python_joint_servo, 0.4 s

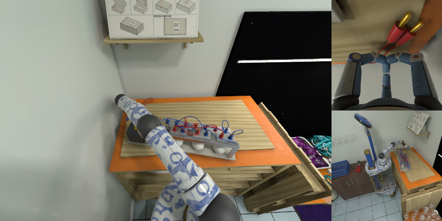R joints -36 74 -4 38 -28 46 3, 733 340 893, 56 -10 -82, 57 77 29, 1, tips 0 -9 130, 7 4 130, -7 3 130. Torso joints 571. Base. Head -3 46. Camera 21 147 1597, 70 -4 -72, -5 -100 0
arm.servo_j([-0.623, 1.291, -0.070, 0.669, -0.497, 0.808, 0.046])
arm.gripper.move(0.001)
arm.move_thumb(0.000, -0.009, 0.130)
arm.move_index(0.007, 0.004, 0.130)
arm.move_middle(-0.007, 0.003, 0.130)
torso.move(0.571)
base.move(0.000, 0.000, 0.000)
head.move(-0.052, 0.800)

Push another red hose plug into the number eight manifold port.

arm.servo_j([-0.621, 1.261, -0.065, 0.676, -0.493, 0.829, 0.031])
arm.gripper.move(0.000)
arm.move_thumb(0.000, -0.005, 0.133)
arm.move_index(0.004, 0.002, 0.132)
arm.move_middle(-0.004, 0.002, 0.132)
head.move(-0.052, 0.801)
